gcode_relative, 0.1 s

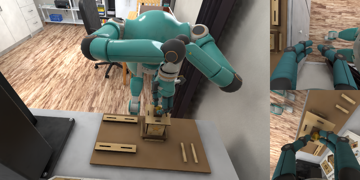R 531 -4 184, 3 -2 -100, 90 43 2, 23, tips 0 -21 146, 12 20 146, -12 19 146. L 296 4 130, 3 -37 -93, -100 0 -3, 12, tips 0 15 146, 12 -14 147, -12 -14 147. Camera 895 -103 600, -74 0 -68, -4 100 4

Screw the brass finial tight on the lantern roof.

T1 G91 G1 X0.0 Y0.0 Z0.0 A0.0 B0.0 C0.0 S15.3
T1 M100 (thumb) 0.0 2.5 0.0
T1 M100 (index) 0.0 -2.1 0.0
T1 M100 (middle) 0.0 -2.0 0.0
